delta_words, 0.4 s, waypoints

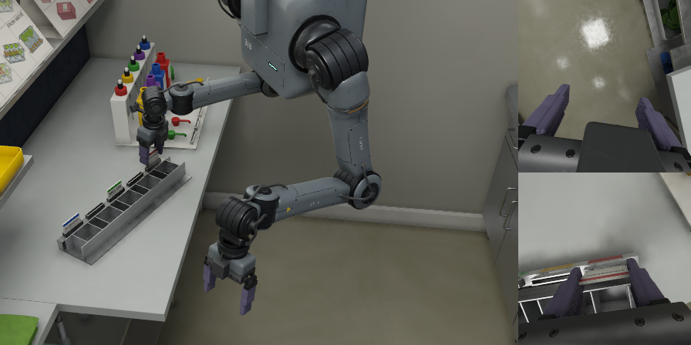R -327 1102 1568, -15 98 9, 52 0 85, 59. L -60 1018 911, -11 99 -13, -78 0 63, 94. Base. Camera 1183, 1 60 80, 100 -1 0

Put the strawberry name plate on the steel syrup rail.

R right 2 down 2 tipaway 1 tipleft 2 close 10 L right 1 up 1 near 1 tipaway 0 B500500500
